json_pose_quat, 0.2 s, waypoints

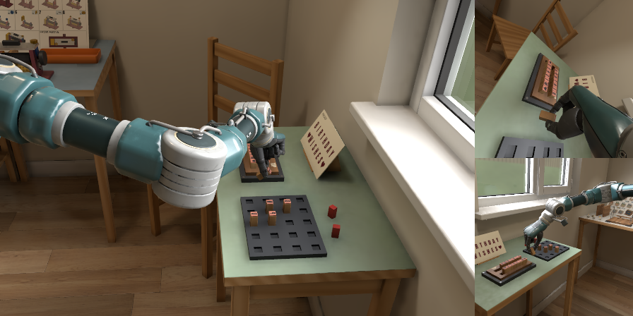R 607 -290 62, 11 -16 -98, 84 55 0, 4, tips 15 33 125, 16 59 125, 6 44 63, -10 42 56, -22 41 51. Base. Camera -125 -894 687, 61 59 -53, 71 -71 3
{"arm": {"position": [0.607, -0.290, 0.062], "rotation": [0.089, 0.473, 0.876, -0.046], "gripper": 0.004, "thumb": [0.015, 0.033, 0.125], "index": [0.016, 0.059, 0.125], "middle": [0.006, 0.044, 0.063], "ring": [-0.010, 0.042, 0.056], "little": [-0.022, 0.041, 0.051]}, "base": [0.000, 0.000, 0.000]}

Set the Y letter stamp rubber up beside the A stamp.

{"arm": {"position": [0.600, -0.285, 0.062], "rotation": [0.165, 0.465, 0.866, -0.086], "gripper": 0.000, "thumb": [0.016, 0.043, 0.121], "index": [0.018, 0.050, 0.123], "little": [-0.021, 0.041, 0.051]}}
